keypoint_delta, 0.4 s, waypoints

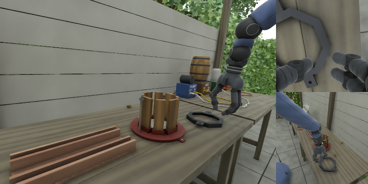R 416 201 676, -7 99 11, 47 13 -87, 31, tips 0 -27 176, 15 26 178, -15 26 178. Base. Camera 297, 1 20 98, 100 -6 0

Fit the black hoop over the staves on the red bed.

R510533503501501498500501508t500500500i500500500m500500500 B500500500
